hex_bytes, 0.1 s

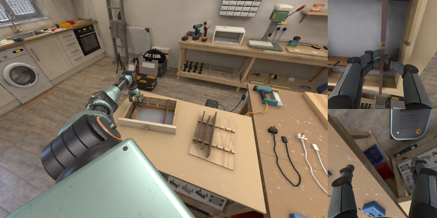R 314 660 -159, 6 100 -5, -66 7 75, 126, tips 0 -75 146, 12 74 147, -12 74 147. L -200 636 678, 5 100 -3, -98 6 19, 2, tips 0 10 145, 12 -10 146, -12 -9 146. Base. Head 49 45. Camera 721, 0 71 70, 100 0 0

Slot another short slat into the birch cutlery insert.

8008008008008008000008008008008008008008008008007FE7FC80E800800800FFF800800800800800800800800800800800800800800
